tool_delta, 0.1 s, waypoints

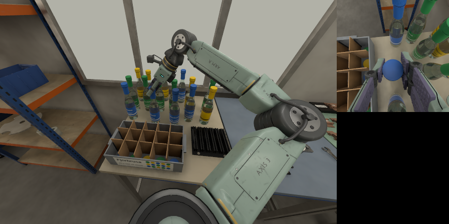R -82 283 465, -55 82 13, 23 0 97, 29. Base. Head 6 42. Camera 507, 0 67 74, 100 0 0

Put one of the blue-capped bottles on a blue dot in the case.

R531500454500501500472 B500500500 E496497
